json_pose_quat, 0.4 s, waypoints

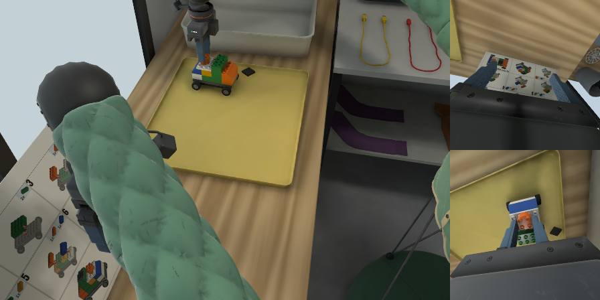R 821 -367 108, 1 0 -100, -13 -99 0, 29. L 774 322 288, 0 0 -100, 0 100 0, 110. Camera 539 631 780, 15 -67 -73, -98 -20 -3
{"right": {"position": [0.821, -0.367, 0.108], "rotation": [0.000, -0.998, 0.065, -0.003], "gripper": 0.029}, "left": {"position": [0.774, 0.322, 0.288], "rotation": [0.001, 0.000, -1.000, -0.001], "gripper": 0.110}}

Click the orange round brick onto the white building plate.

{"right": {"position": [0.821, -0.368, 0.101], "rotation": [0.000, -0.998, 0.065, -0.001], "gripper": 0.018}}
